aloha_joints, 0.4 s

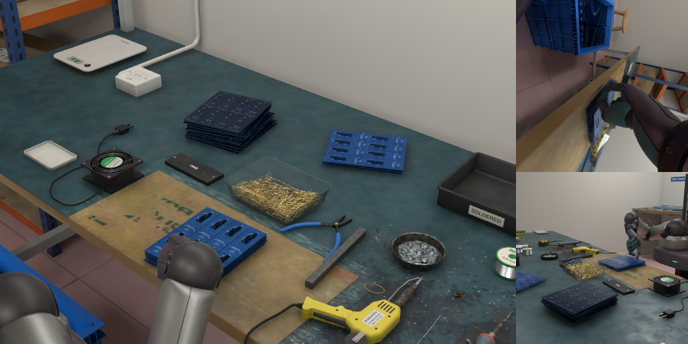R joints 105 103 108 138 -65 60 -97, 378 -37 32, 80 9 -59, -24 96 -17, 0, tips 33 78 94, 29 108 121, 5 40 64, -10 37 59, -22 38 54. Torso joints 470. Base. Camera -263 -746 821, 63 57 -53, 67 -74 -1
[1.837, 1.794, 1.887, 2.404, -1.141, 1.051, -1.695, 0.00, 0.033, 0.078, 0.094, 0.029, 0.108, 0.121, 0.005, 0.040, 0.064, -0.010, 0.037, 0.059, -0.022, 0.038, 0.054, 0.470, 0.000, 0.000, 0.000]

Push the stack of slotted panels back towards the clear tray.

[1.807, 1.730, 1.898, 2.377, -1.103, 1.069, -1.607, 0.00, 0.033, 0.079, 0.095, 0.029, 0.108, 0.122, 0.005, 0.041, 0.064, -0.010, 0.037, 0.059, -0.022, 0.038, 0.054, 0.470, 0.000, 0.000, 0.000]
